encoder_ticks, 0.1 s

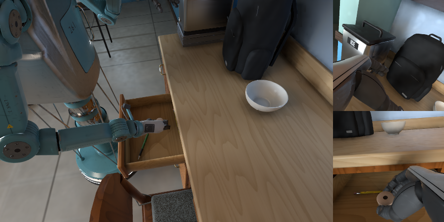R joints -15 22 -16 96 -152 14 -138, 370 -172 71, 24 65 -72, 94 -34 0, 25, tips 15 26 124, 21 66 125, 4 66 125. L joints 30 26 -38 143 -5 -96 120, 477 115 440, 62 -62 -48, -65 -75 12, 96, tips 15 12 123, 21 -106 124, 4 -106 125. Torso joints 303. Camera 377 -657 736, 4 63 -77, 99 -14 -7
1877,2298,1866,3144,324,2209,476,25,15,26,124,21,66,125,4,66,125,2395,2344,1614,3677,1986,961,3411,96,15,12,123,21,-106,124,4,-106,125,303

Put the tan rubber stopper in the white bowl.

1815,2284,1934,3289,315,2313,470,10,16,40,121,21,57,123,4,62,123,2392,2345,1613,3675,1984,964,3412,96,15,12,123,21,-106,124,4,-106,125,304
